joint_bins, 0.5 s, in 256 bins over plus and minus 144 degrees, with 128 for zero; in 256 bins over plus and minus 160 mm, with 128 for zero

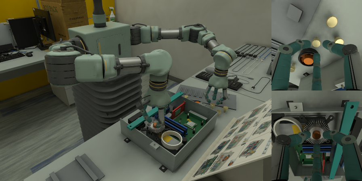R joints 103 27 -101 98 -110 100 69, 501 -106 135, 0 0 -100, -86 51 0, 32, tips 0 -24 147, 21 12 146, -21 12 147. L joints 94 45 -103 85 -115 95 1, 556 307 56, 0 0 -100, 99 -17 0, 31, tips 0 24 147, 21 -12 147, -20 -12 147. Torso joints 310. Base. Camera 833 -525 587, -62 59 -51, 70 72 -2

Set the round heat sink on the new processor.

127 128 128 128 127 127 129 55 128 129 128 127 127 128 130 127 128 128 128 128 128 128 128 128 56 128 128 128 128 128 128 128 128 128 128 128 128 128
